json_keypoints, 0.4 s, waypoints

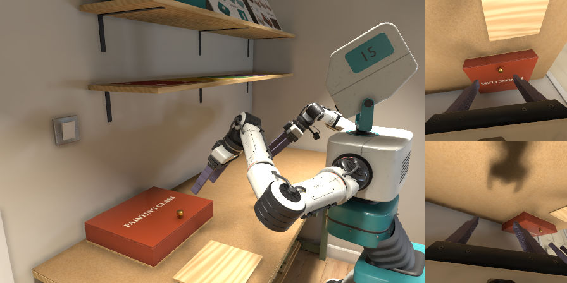R 443 -44 218, 60 37 -71, -52 85 0, 100. L 438 386 215, 57 9 -82, -16 99 0, 99. Base. Camera -179 1092 596, 62 -75 -25, -77 -63 -1
{"right": {"points": [371.2, -88.5, 303.1, 474.6, -95.5, 217.9, 412.2, 7.0, 218.2]}, "left": {"points": [369.5, 375.0, 313.2, 428.0, 444.9, 215.1, 447.5, 327.6, 215.2]}, "base": [0.0, 0.0, 0.000]}

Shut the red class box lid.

{"right": {"points": [370.6, -89.5, 301.9, 475.2, -95.2, 218.0, 411.6, 6.9, 218.1]}, "left": {"points": [366.6, 373.0, 318.8, 424.3, 442.9, 220.2, 444.0, 325.7, 220.3]}, "base": [0.0, -0.1, -0.001]}
